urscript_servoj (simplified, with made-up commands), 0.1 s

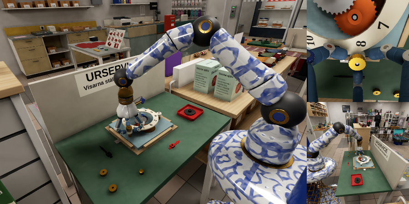R joints -4 48 36 87 -32 55 -104, 531 242 60, 1 0 -100, -89 45 -1, 38, tips 0 -27 133, 23 13 133, -24 14 132. Torso joints 524. Base. Camera 11 580 549, 63 -60 -49, -70 -72 -2
servoj([-0.0713, 0.8335, 0.6230, 1.5183, -0.5636, 0.9639, -1.8124])
rq_move(187)
set_thumb([0.000, -0.027, 0.133])
set_index([0.023, 0.013, 0.133])
set_middle([-0.024, 0.014, 0.132])
set_torso([0.524])
set_base([0.000, 0.000, 0.0000])

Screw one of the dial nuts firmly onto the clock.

servoj([-0.0046, 0.8719, 0.7332, 1.5205, -0.6602, 1.0003, -2.2659])
rq_move(186)
set_thumb([0.000, -0.027, 0.132])
set_middle([-0.024, 0.014, 0.133])
set_base([0.000, 0.000, -0.0002])
